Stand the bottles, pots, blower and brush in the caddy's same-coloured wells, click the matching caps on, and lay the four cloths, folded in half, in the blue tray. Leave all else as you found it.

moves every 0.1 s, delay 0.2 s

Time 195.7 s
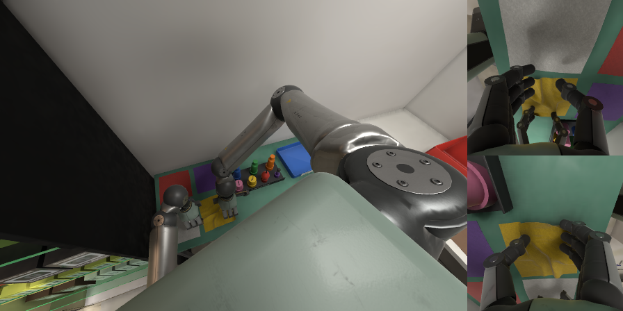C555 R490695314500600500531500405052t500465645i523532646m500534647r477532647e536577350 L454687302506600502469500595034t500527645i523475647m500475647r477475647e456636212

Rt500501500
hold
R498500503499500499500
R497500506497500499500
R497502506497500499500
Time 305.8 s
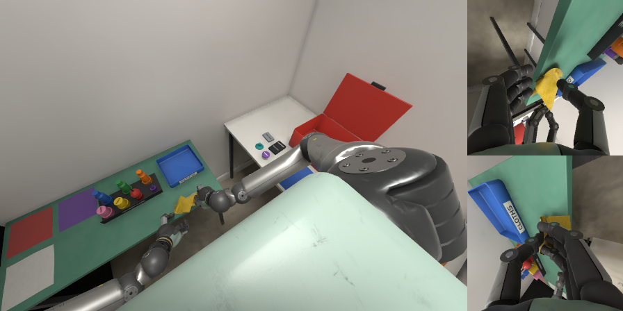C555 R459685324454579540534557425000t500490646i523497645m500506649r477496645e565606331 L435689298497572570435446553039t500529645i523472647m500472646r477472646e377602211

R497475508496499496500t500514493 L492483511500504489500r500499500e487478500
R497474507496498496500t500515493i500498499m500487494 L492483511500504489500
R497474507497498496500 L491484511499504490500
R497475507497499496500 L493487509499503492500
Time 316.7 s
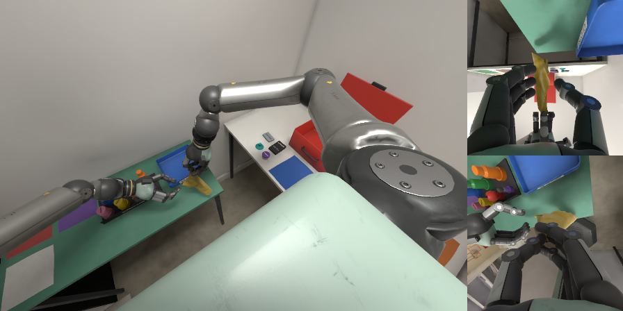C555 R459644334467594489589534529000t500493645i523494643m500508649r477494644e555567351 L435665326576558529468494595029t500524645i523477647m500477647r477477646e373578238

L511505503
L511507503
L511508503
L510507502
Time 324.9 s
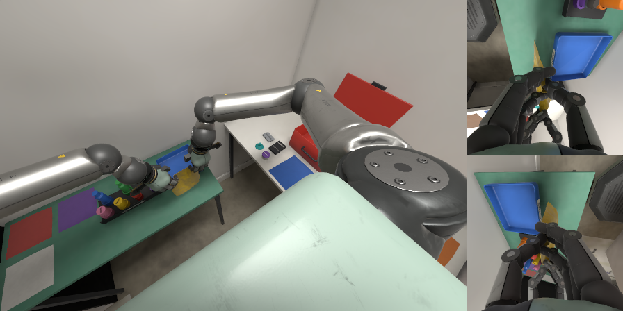C555 R458652343471595511556527422000t500494645i523494643m500508649r477494644e550573350 L434654328510593534444477579000t500503645i523507644m500489649r477503644e377560253

R500500500499505500500 L500497499499498503500
hold
hold
hold
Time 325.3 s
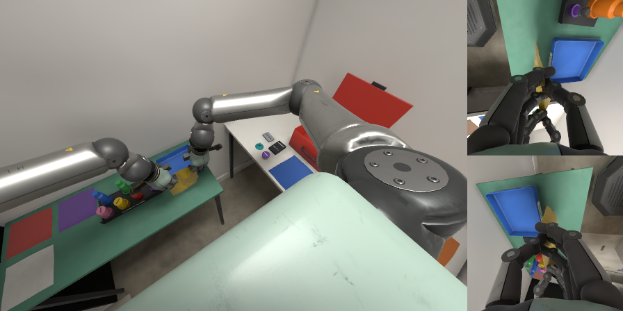C555 R458653344472595512549525417000t500494645i523494643m500508649r477494644e549574350 L433652328503594533442475578000t500503645i523507644m500489649r477503644e380558257

hold
hold
hold
hold
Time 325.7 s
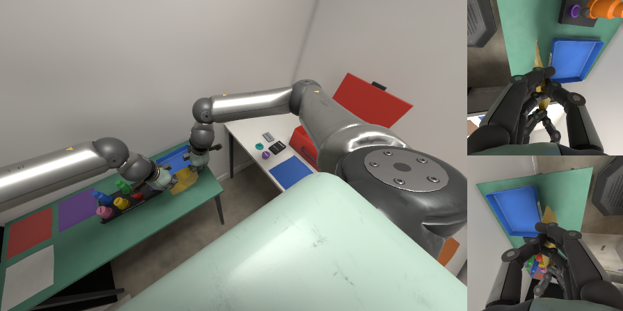C555 R458653344472595512549525417000t500494645i523494643m500508649r477494644e549574350 L433652328503594533442475578000t500503645i523507644m500489649r477503644e380558258

hold
hold
hold
B506499500
B517498500
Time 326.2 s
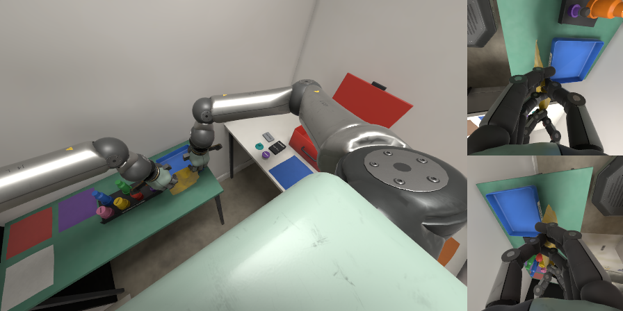C555 R458652344472595512549525417000t500494645i523494643m500508649r477494644e549574350 L433652328503594533442475578000t500503645i523507644m500489649r477503644e380558258

B529496500
B538495499
B543494499
B544494499
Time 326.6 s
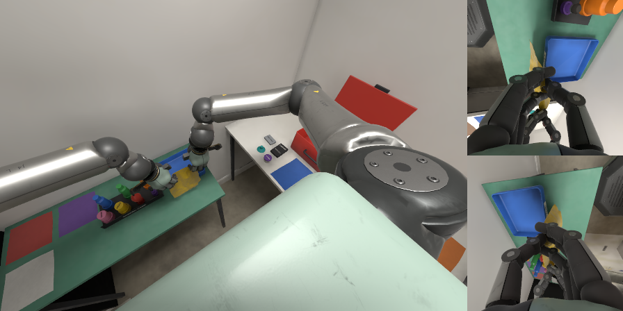C554 R457652345472595513549526417000t500494645i523494643m500508649r477494644e548574351 L432652329503594533442474578000t500503645i523507644m500489649r477503644e380558258

B541494500
B534495500
B524497500
B514499499
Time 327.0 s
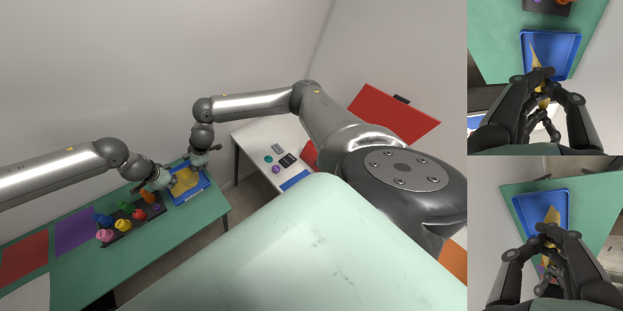C555 R458653343472595512549525417000t500494645i523494643m500508649r477494644e550573347 L433653327503595532442475578000t500503645i523507644m500489649r477503644e381558254

hold
hold
hold
hold
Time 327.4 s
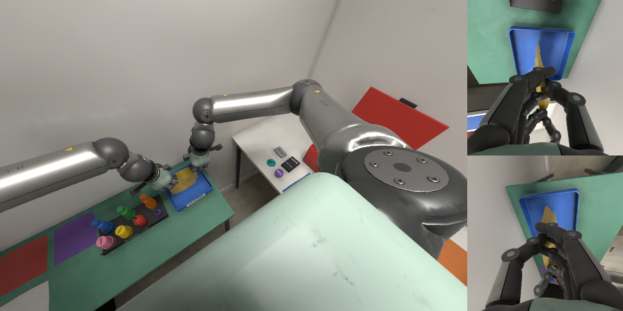C555 R458652343472595512549525417000t500494645i523494643m500508649r477494644e550573350 L434652327503595533442475578000t500503645i523507644m500489649r477503644e380557257

hold
hold
hold
hold
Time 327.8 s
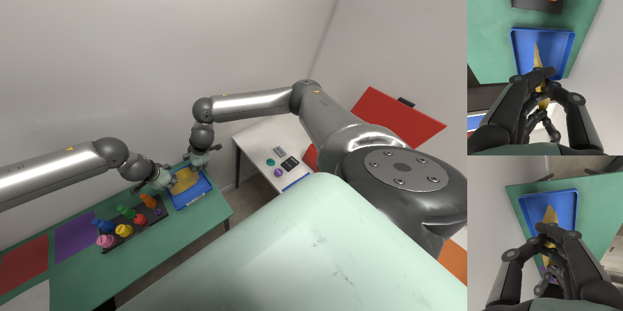C555 R458653344472595512549525417000t500494645i523494643m500508649r477494644e549574350 L433652328503594533442475578000t500503645i523507644m500489649r477503644e380558258

hold
hold
hold
hold
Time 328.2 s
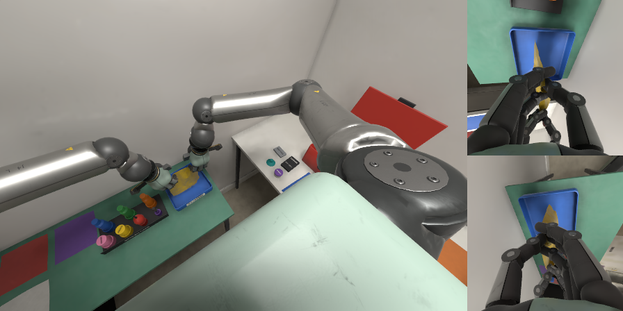C555 R458652344472595512549525417000t500494645i523494643m500508649r477494644e549574350 L433652328503594533442475578000t500503645i523507644m500489649r477503644e380558257

hold
hold
hold
hold
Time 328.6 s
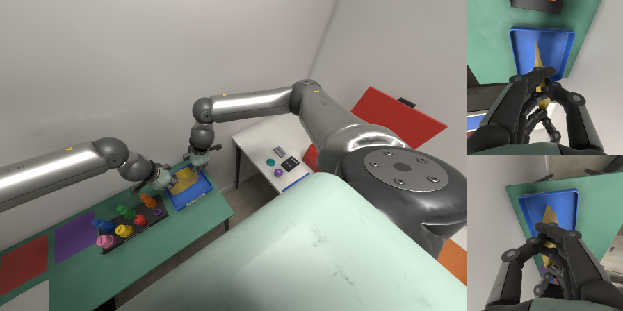C555 R458653344472595512549525417000t500494645i523494643m500508649r477494644e549574350 L433652328503594533442475578000t500503645i523507644m500489649r477503644e380558257

hold
hold
hold
R499503500 L499503499500499501500
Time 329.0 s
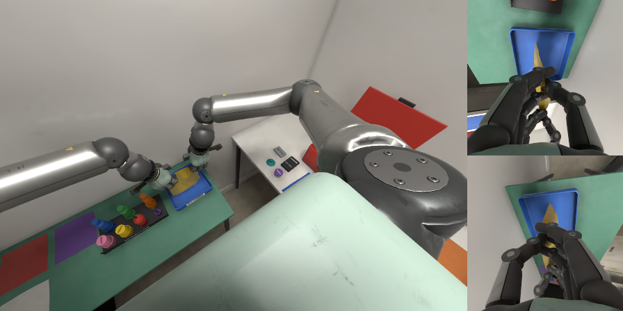C555 R458652344472595512549525417000t500494645i523494643m500508649r477494644e549574350 L433652328503594533442475578000t500503645i523507644m500489649r477503644e380558258

R498507501501499499500 L498507500
R497511502501498499500 L498511500499498502500
R496512502501497499500 L497513500498498502500
R496513504501497499500 L497513501498498502500
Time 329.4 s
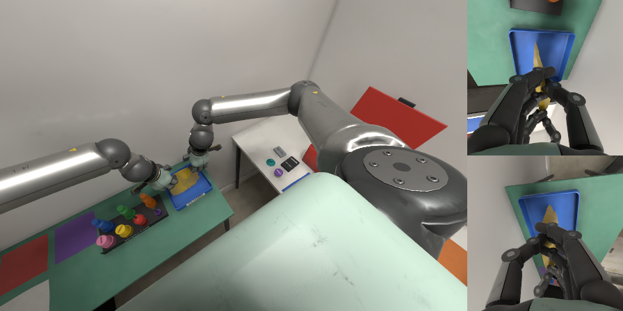C555 R457655345473595513550526417000t500494645i523494643m500508649r477494644e548574350 L432655328501595532442474577000t500503645i523507644m500489649r477503644e380559258

R495512504502498499500 L497512502499498502500
R495510505501499499500 L496509504500498502500
R495507506 L495507505500499501500
R494505507 L494506506499500501500
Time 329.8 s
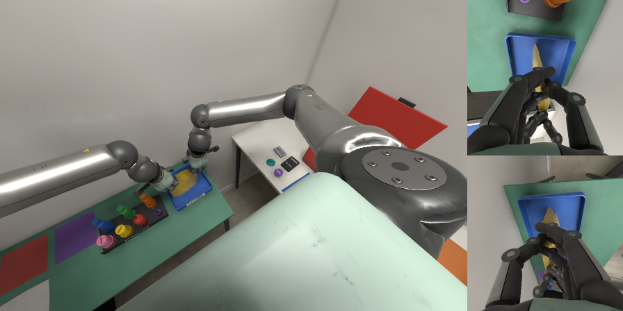C555 R455661347474596513553526420000t500494645i523494643m500508649r477494644e545577349 L431661329497595530440475576000t500503645i523507644m500489649r477503644e383561260

R494504507501500500500 L494505507
R494504507 L494504508500500501500
R494504507501500499500 L494504508500500501500
R494504507 L494504507500500501500
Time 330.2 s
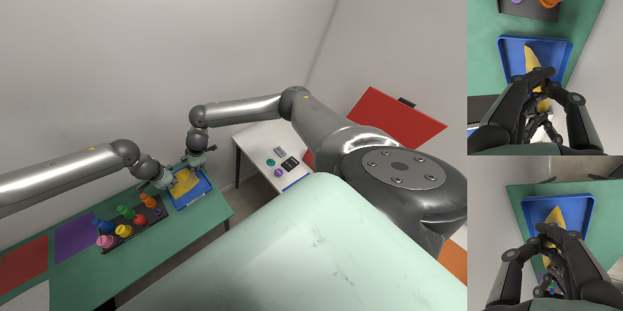C555 R453663350474596514554526420000t500494645i523494643m500508649r477494644e543578349 L428663333496596529440475576000t500503645i523507644m500489649r477503644e385563262

R494504507 L494504507500500501500
R494505507 L494505507
R494505507 L494506507499500501500
R494506507501500500500 L495506507
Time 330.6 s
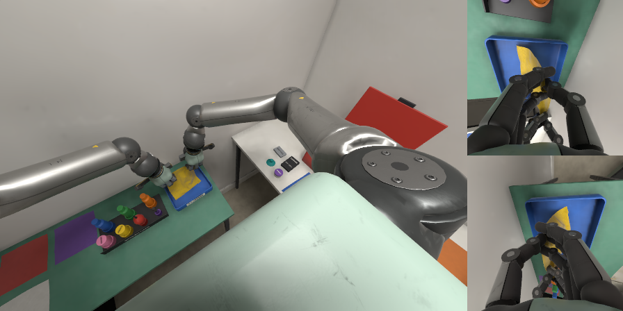C555 R450666354475596514554526420000t500494645i523494643m500508649r477494644e540578349 L426666336495596529441474576000t500503645i523507644m500489649r477503644e387564264

R495506507 L495506507
R495506507 L494506506
R495506506 L495506505
R495507505 L495507506
